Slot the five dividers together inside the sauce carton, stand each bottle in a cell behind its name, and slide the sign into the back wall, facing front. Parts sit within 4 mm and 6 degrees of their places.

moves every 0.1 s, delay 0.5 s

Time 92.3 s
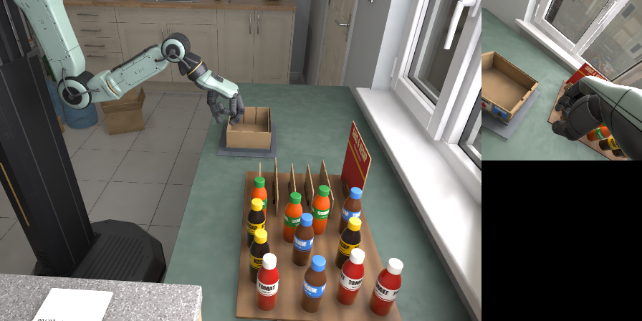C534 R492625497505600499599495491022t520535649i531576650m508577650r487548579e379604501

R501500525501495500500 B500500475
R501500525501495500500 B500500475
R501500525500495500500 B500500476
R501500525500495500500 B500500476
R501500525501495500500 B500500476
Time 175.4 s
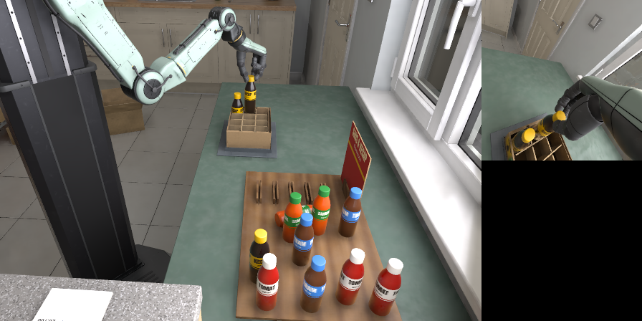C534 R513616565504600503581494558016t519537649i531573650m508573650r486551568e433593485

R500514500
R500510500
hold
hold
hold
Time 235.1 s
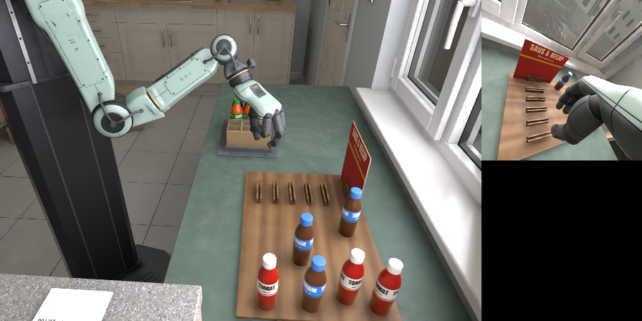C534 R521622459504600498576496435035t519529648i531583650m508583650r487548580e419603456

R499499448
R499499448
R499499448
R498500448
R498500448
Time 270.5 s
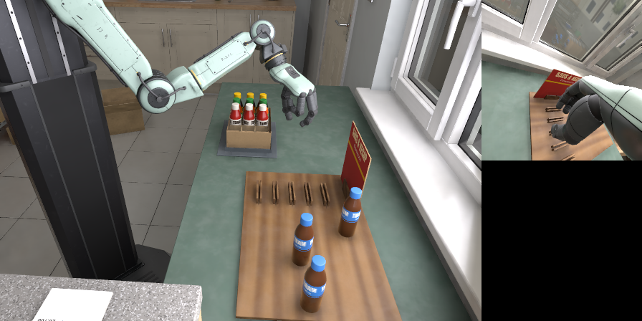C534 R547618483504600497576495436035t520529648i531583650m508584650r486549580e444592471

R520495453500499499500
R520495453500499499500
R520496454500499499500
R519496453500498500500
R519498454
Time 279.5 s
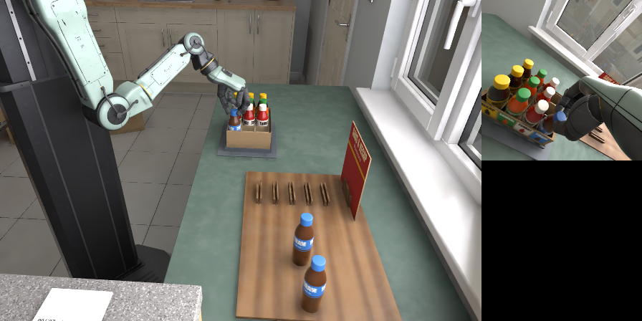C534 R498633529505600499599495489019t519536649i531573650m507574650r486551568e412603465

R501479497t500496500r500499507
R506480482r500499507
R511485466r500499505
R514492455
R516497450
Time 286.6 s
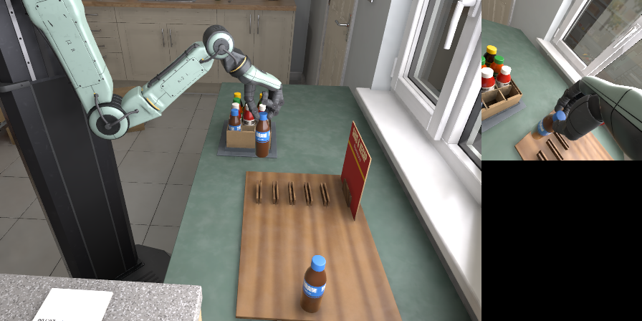C534 R519613490506600500594494533016t520537649i531573650m509573650r486552567e418603456

R492501537501495500500
R495508523501497500500
R497507509501498500500
R499502501
hold
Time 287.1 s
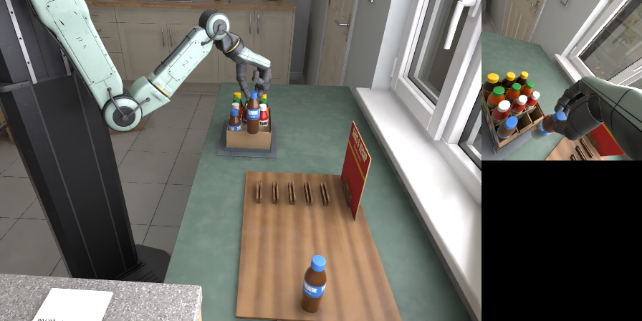C534 R513609516506600501589495544016t520537649i531573650m509573650r486552567e423601463

hold
hold
hold
hold
R499504499501500501500
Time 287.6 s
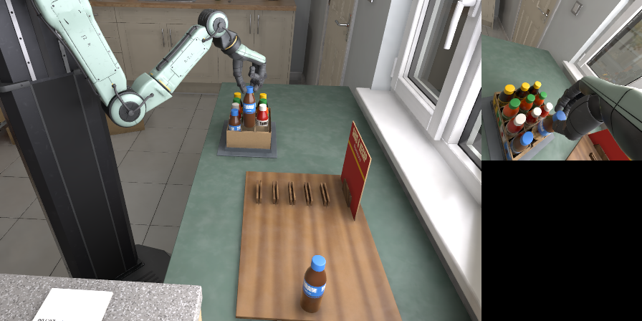C534 R511611528506600502587494549016t520537649i531573650m509573650r486552567e423601466

R499508499
R499510499
R500510500501500500500
R500514500
R500518499
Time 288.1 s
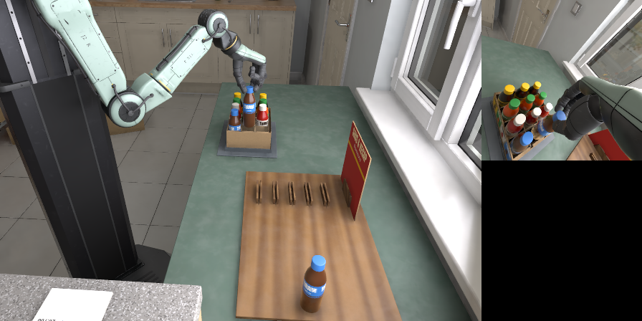C534 R511611528505600502587494550016t520537649i531573650m509573650r486552567e423601466

R500523500
R500525500
R499524500
R499521500
R500515500
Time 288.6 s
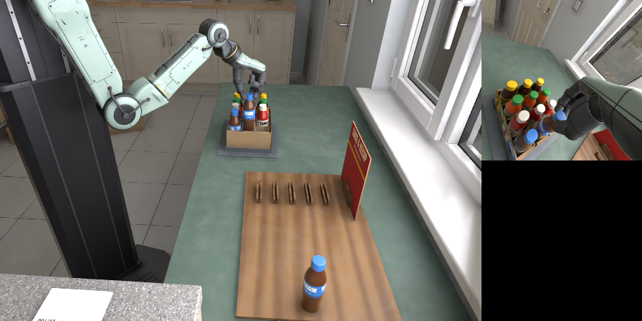C534 R510619528504600504587494549016t520537649i531573650m509573650r486552567e421602464

R500509500
R499504499
hold
hold
R500501500
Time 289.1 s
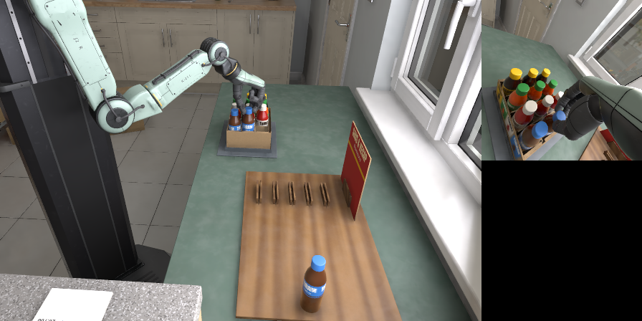C534 R510631528504600504587495549016t520537649i531573650m509573650r486552567e416603461

Rt503523492i498489496m499489495
Rt501508498i499496499m500496499
R500500500t500499500i500501500m500501500
hold
R500500500i500501500m500501500
Rt500499500
R500499500t500497500i500503500m500503500
R500497500t500494500i499507500m500507500r500498504
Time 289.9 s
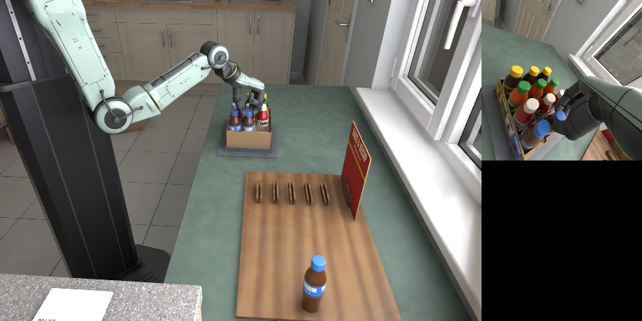C534 R510633528505600504587494549020t520536649i532574650m509574650r486552567e415603461

R500494500t500493499i499510499m500509499r500498506
R500486500t500496500i499506500m500506500r500499506
R501478497t500499500i500502500m500502500r500499507
R504479481500502500500i500499500r500499506
R507486463499504500500r500498505
R509493452499505501500
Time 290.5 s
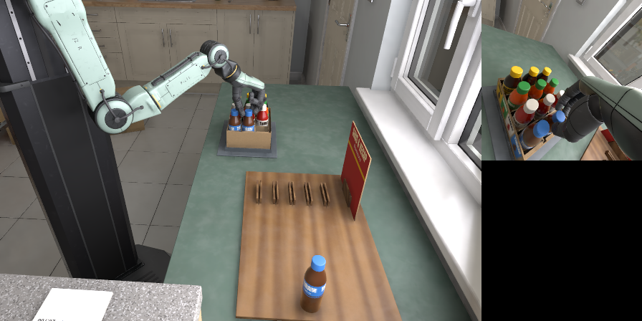C534 R510632528504600504587494549029t520531649i531580650m509580650r486551569e416603461

R510497448500506501500
R510499448500506500500
R510500448499506500500
R510501448499506500500
R511499448499506500500
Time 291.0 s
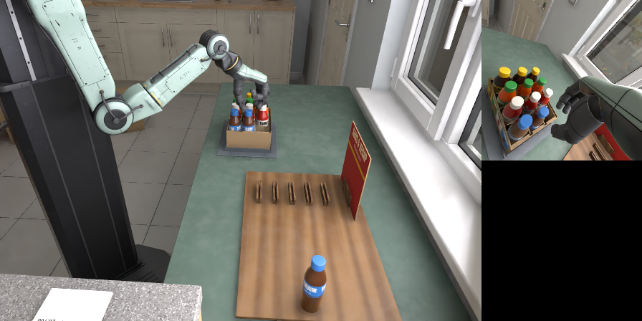C534 R513623514505600503589494545035t520529649i531583650m509584650r487548579e416603458

R510499448499506500500
R510500448499506500500
R510500448499506500500
R510500448499506500500
R510500448499506500500
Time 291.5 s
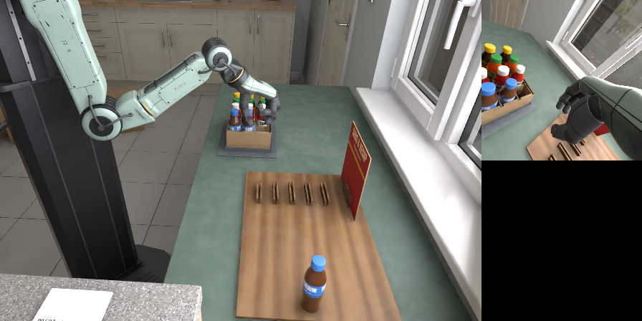C534 R518623487505600503593494536035t520529649i531583650m509584650r486548579e413604454

R511499448499506500500
R511499448499506500500
R510500448499506500500
R510499448499506500500
R510499449499506500500
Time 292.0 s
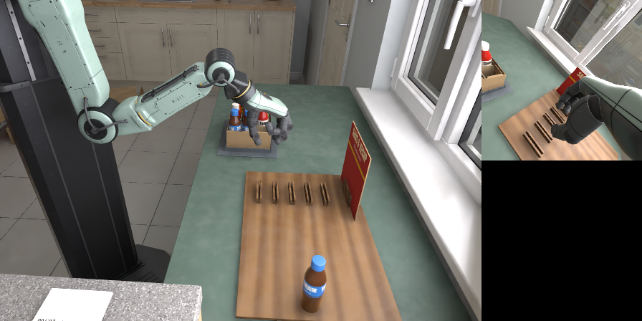C534 R523622455505600503597494524035t520529649i531583650m509584650r486548579e415604449

R510500449499506500500
R510500448499507500500
R510499448499507500500
R510499448499506500500
R510499448499506500500
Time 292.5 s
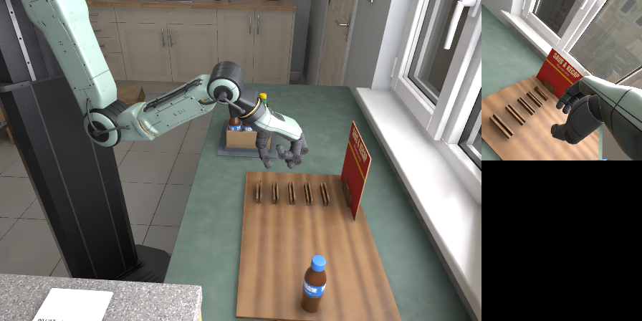C534 R528622429505600502599495514035t520529649i531583650m509584650r486548579e421602444

R511499448499506500500
R511499449499506500500
R510499449499506500500
R510499449499506499500
R510500451499506499500
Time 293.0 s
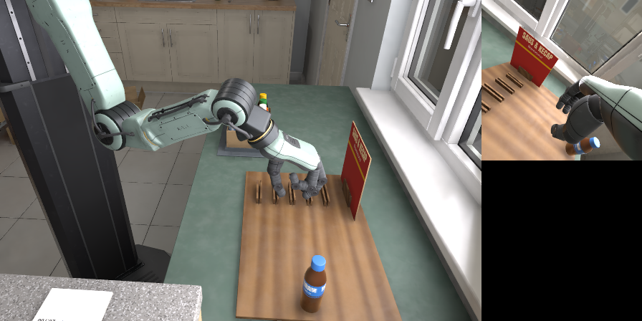C534 R534622399505600501600495502035t520529649i531583650m509584650r486548579e430599434

R507507464499504500500
R504512479499502500500
R502509492
R500503499498501499500
R500500501
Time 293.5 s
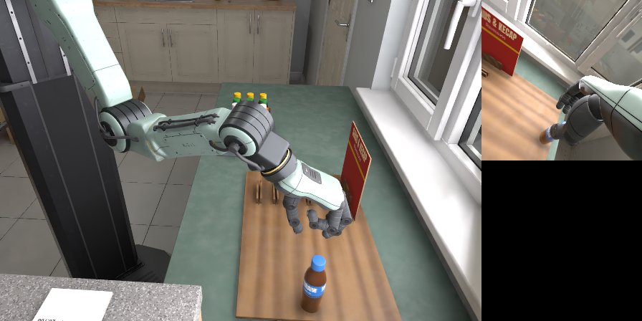C534 R539622370505600501599495491035t520529649i531583650m509584650r486548579e440591420

hold
R500500500500500500500
hold
R500504500t500503500i500497500m499496500
R501511500t500505500i500496500m499495500
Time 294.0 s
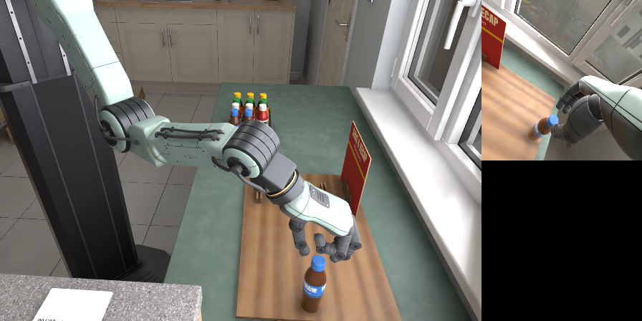C534 R541626362505600499599495488035t520529649i531583650m509584650r486548579e443588414

R501516500i500496500m500495500
R501518500t500504500i500495500m500495500
R500514500t500504500i500496500m500495500
R500507501t500504500i500495500m500495500
Rt500499500i500495500m500494500
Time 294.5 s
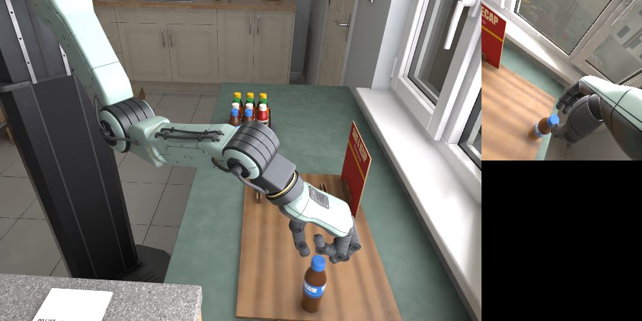C534 R541627362505600499599495488032t520530649i531582650m508581650r486548579e442588415

Rt500501500i500499500m500499500
Rt501513496i499496498m500495497r500501499
Rt502525492i498492497m499491495r500500497
Rt503531488i498487495m499487493r500500496
Rt503529490
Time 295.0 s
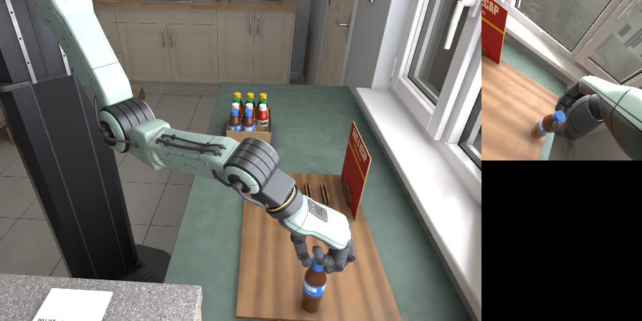C534 R541633362505600499599495488020t520535649i531575650m508574651r486548579e442589415

Ri498486495m500486494r500500497
Rr500500497
Rr500501497
Rr500501497
R499495503500499500500
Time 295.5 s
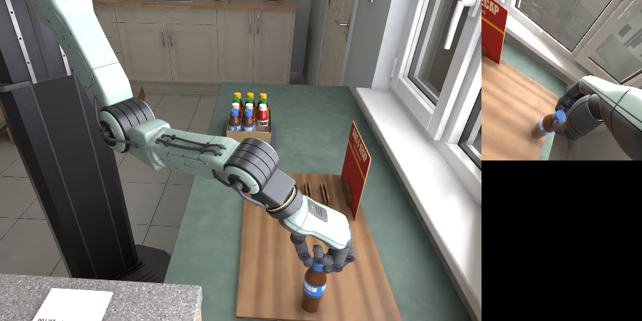C534 R541633362505600499599495488016t520538648i531574649m508573649r487548575e442589415

R499485508r500501497
R498481520500498500500
R495485537500495500500
R494490548500494500500r500501498
R494493551501494500500
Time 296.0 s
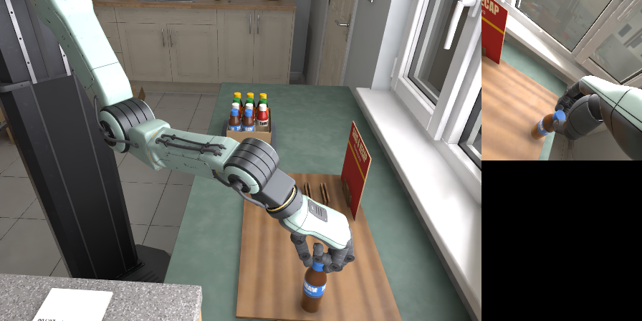C534 R541633362505600499599495488016t520538648i531574649m508573650r486549571e442589415

R494494551501494501500
R494493550501494501500
R494493551501494500500
R494493552501493500500
R494493552501493500500
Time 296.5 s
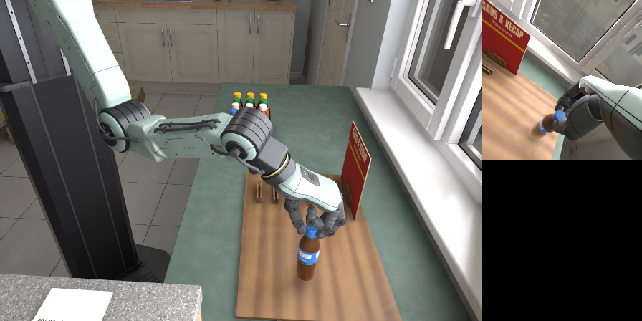C534 R539626380506600499600494495016t520538648i531574649m508573650r486551568e438593422

R494493551500494500500
R494493550500494501500
R494493550501494501500
R494493551501494500500
R494493551501494500500
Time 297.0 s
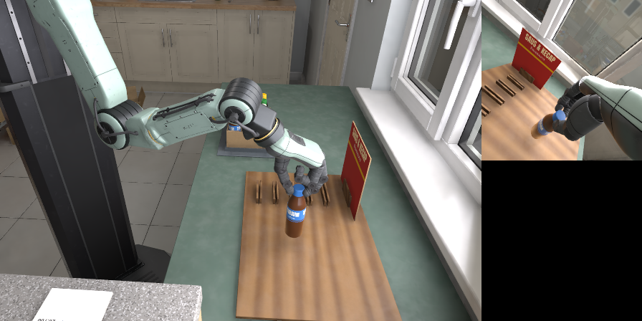C534 R536622408505600500600494507016t520538648i531574649m508573650r486551567e432598434

R493493551501493500500
R494493550501493500500
R494493550501494500500
R494493550501494500500
R494493550501494500500
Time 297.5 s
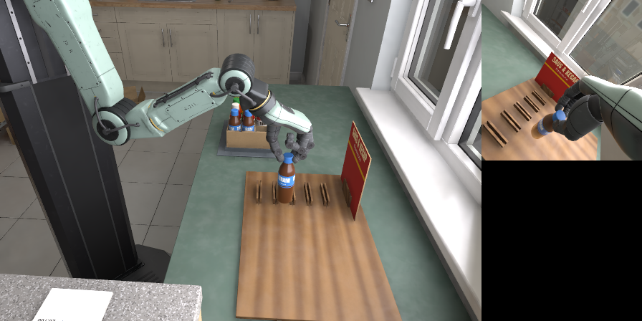C534 R533619437505600500598495518016t520538648i531574649m508573650r486551567e427601443

R494493550501494500500
R493492551501494500500
R493492550501494500500
R494493550501494500500
R494493550500494500500
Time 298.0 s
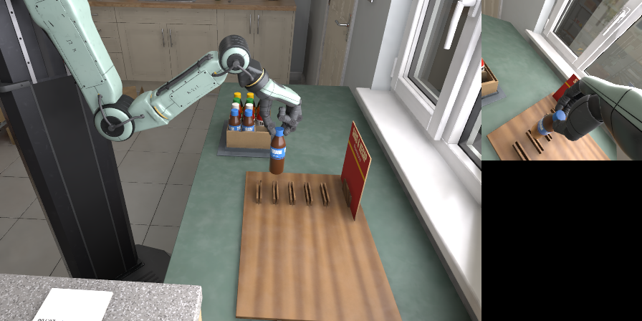C534 R530615468505600501595495531016t520538648i531574649m508573650r486551567e425602451

R494492550500493500500
R494492551501493500500
R494493550501494500500
R494493549501494500500
R495497542501495500500
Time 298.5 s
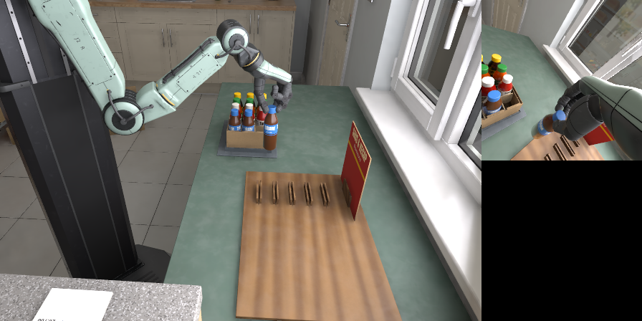C534 R526611496505600502591495541016t520538648i531574649m508573650r486551567e428601458

R496506528501497500500
R498509514501498500500
R499505503
hold
hold
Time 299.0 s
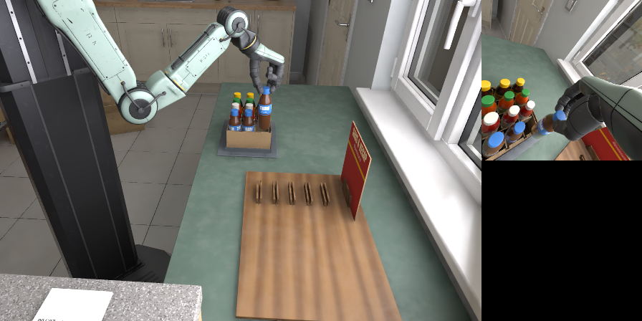C534 R524608521505600502586495551016t520538648i531574649m508573650r486551567e432598466

R500499500
hold
hold
hold
R499503500
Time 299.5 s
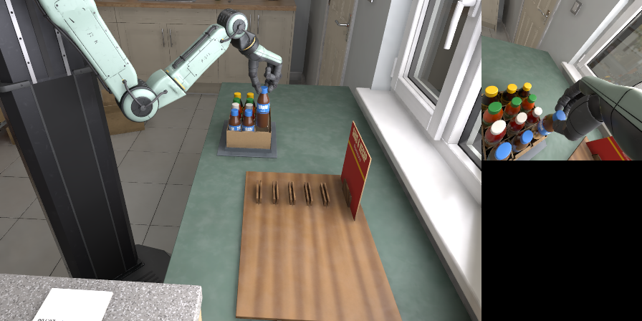C534 R523611527504600503585495553016t520538648i531574649m508573650r486551567e432598468

R499508500
R499511499
R500511499
R500513500
R500517500
R500522500500500499500
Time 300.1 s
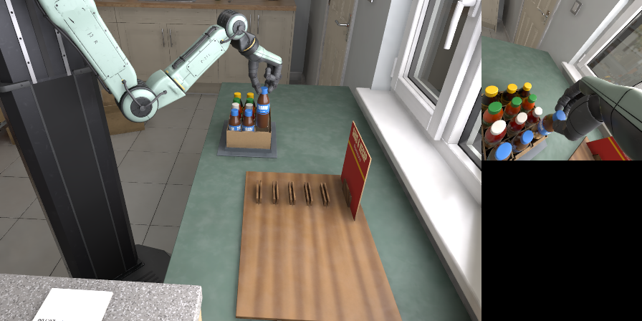C534 R523612527504600503585495553016t520538648i531574649m508573650r486551567e432598468

R499526500
R499525500
R499522499
R500515500
R500510500
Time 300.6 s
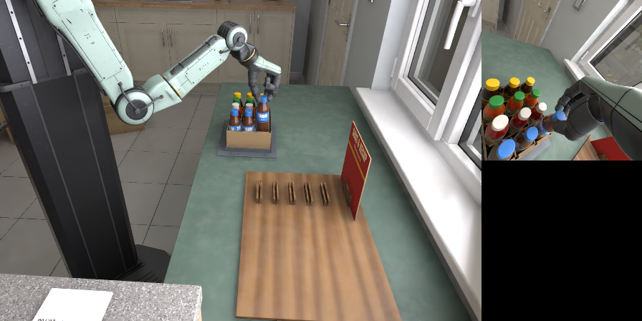C534 R523622527504600503585495553016t520538648i531574649m508573650r486551567e428599466

hold
hold
hold
R500501500
Rt503521493i498490497m499489496r500501500
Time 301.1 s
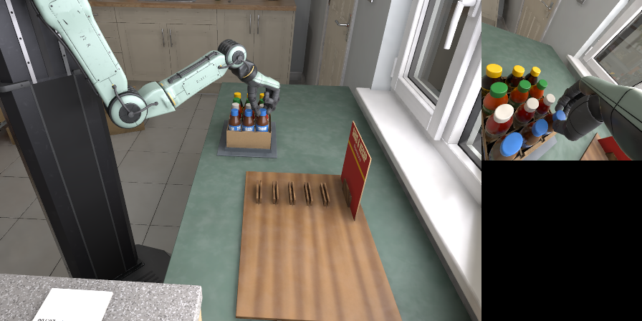C534 R523632527505600503585494553016t520538648i531574649m508573650r486551567e425601465

Rt501507498i499496499m500496499r500501500
R500500500t500499500i500501500m500501500r500499500
R500499500r500499500
Ri500501500
Rt500499500m500501500
Rt500498500i500503500m500503500
R500497500t500496500i500504500m500505500
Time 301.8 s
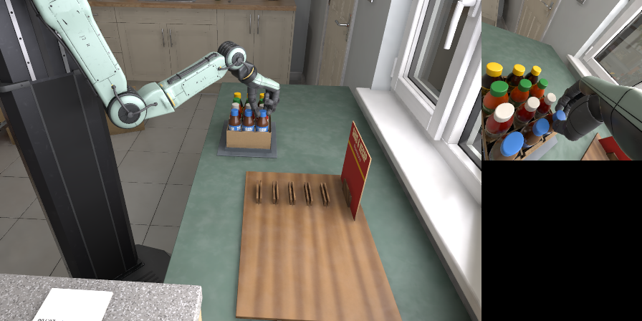C534 R523633527505600503585494553017t520538648i531575650m508573650r486552567e425601464

R500493500i500504500
R500485499i500502500m500503500r500499502
R502479497i499500500r500499506
R513477486500503500500i500499500r500497508
R524480473500507501500r500498508
R531485464500509501500r500500506
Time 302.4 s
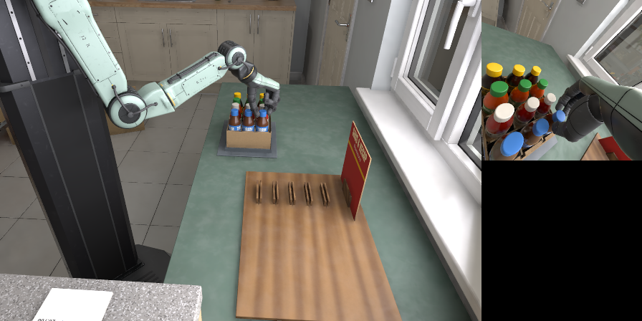C534 R523632527505600503585494553025t520534648i531579650m508578650r486551567e425601464

R535489460500510500500i500501500r500501504
R535491460500510500500
R534491461499510500500r500500501
R534491460499510500500
R535491460499510500500
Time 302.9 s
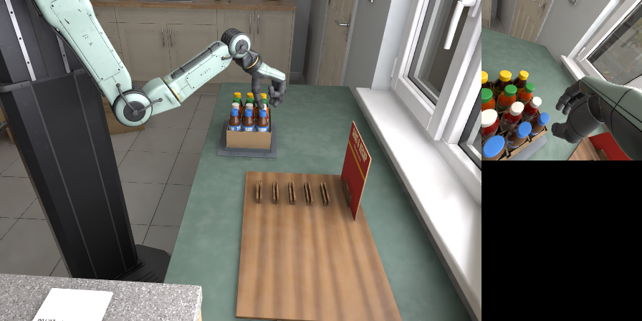C534 R528622520505600503587494549029t520532648i531580650m508581650r487548575e430599465

R535491460499510499500
R535491460500509499500
R534490461500509499500
R534490461499510499500
R534491460499510500500
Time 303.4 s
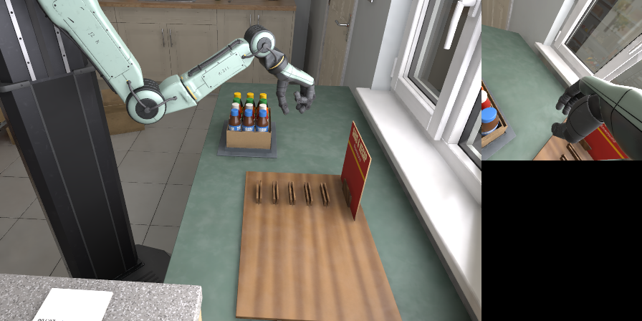C534 R549616496504600502595495529030t520532648i531581650m508581650r487549579e444594461

R534491460500510500500
R535491461500510499500
R533493463499509499500
R524500472499507499500
R515508483499505499500
